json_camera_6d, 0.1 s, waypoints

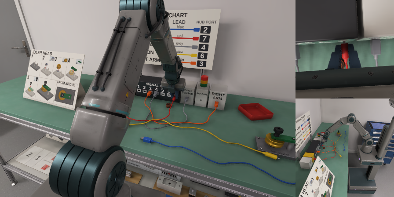R 144 -14 928, 18 62 76, 93 15 -35, 14. Base. Camera 468, -2 -89 -46
{"arm": {"position": [0.144, -0.014, 0.928], "rotation": [0.333, -0.768, 0.547, 0.925, 0.155, -0.347], "gripper": 0.014}, "base": [0.000, 0.000, 0.000]}

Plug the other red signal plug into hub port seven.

{"arm": {"position": [0.147, -0.019, 0.932], "rotation": [0.318, -0.810, 0.492, 0.925, 0.152, -0.348], "gripper": 0.000}, "base": [0.001, 0.000, 0.000]}
